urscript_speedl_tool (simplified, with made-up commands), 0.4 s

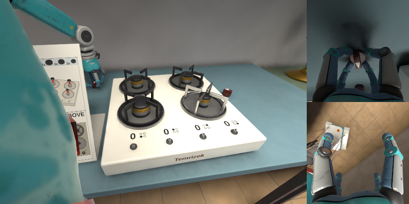R 407 -8 -234, 0 100 1, 15 1 -99, 126, tips 0 -73 123, 72 0 123, 0 72 123, -72 0 123. L -279 324 562, 0 100 -1, 77 1 64, 36, tips 0 26 122, 24 0 121, 0 -24 121, -24 0 121. Base. Head 52 38. Camera 340, 0 61 79, 100 0 0

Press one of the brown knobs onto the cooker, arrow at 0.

right: speedl(in_tool([0.000, 0.000, 0.000, 0.00, 0.00, 0.00]), a=5)
right: rq_move(0)
right: set_thumb([0.000, 0.000, 0.000])
right: set_index([0.000, 0.000, 0.000])
right: set_middle([0.000, 0.000, 0.000])
right: set_ring([0.000, 0.000, 0.000])
left: speedl(in_tool([0.002, 0.000, 0.001, 0.00, 0.00, 0.00]), a=5)
left: rq_move(187)
left: set_thumb([0.000, -0.012, -0.002])
left: set_index([-0.020, 0.000, -0.002])
left: set_middle([0.000, 0.018, -0.003])
left: set_ring([0.017, 0.000, -0.002])
set_base([0.000, 0.000, 0.000])
set_head([0.00, 0.00])
